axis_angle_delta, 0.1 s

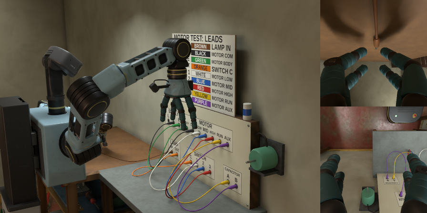R 320 -418 384, 0 0 -100, 0 100 0, 112, tips 19 -66 131, 19 66 131, -19 66 131, -19 -66 131. L 387 635 49, -10 76 -64, -99 -13 1, 22, tips 19 19 131, 19 -19 131, -19 -19 131, -19 19 131. Base. Camera -304 -1501 691, 45 87 -20, 88 -47 -3

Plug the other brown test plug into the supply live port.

right position: 0.0 0.0 0.0; index: 0.0 0.0 0.0; middle: 0.0 0.0 0.0; ring: 0.0 0.0 0.0
left position: -0.8 0.7 -1.8; rotation: -0.05 0.11 0.99 0.5; gripper: 2.2; index: 0.0 -0.1 0.0; middle: 0.0 0.0 0.0; ring: 0.0 0.0 0.0
base: 0.0 0.0 0.0
